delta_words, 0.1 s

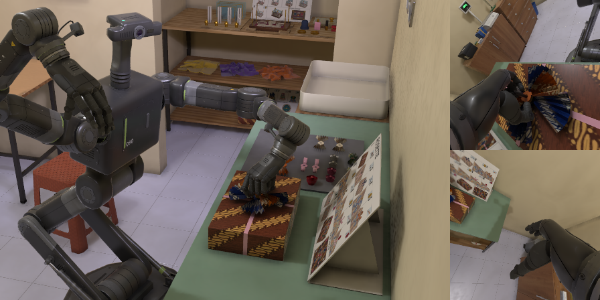R -290 495 1117, 0 100 0, 87 0 -49, 96, tips 15 -12 123, 21 106 124, 4 106 125, -13 107 122, -28 104 102. L 111 878 1443, 0 100 0, 85 0 52, 18, tips 17 -24 107, 17 -69 108, 7 -44 73, -10 -41 64, -21 -39 58. Base. Camera 977, 1 45 89, 100 -1 0

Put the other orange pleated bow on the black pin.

R right 0 L up 6 near 1 open 1t500500500i500500500m500500500r500500502l500499501 B500500500
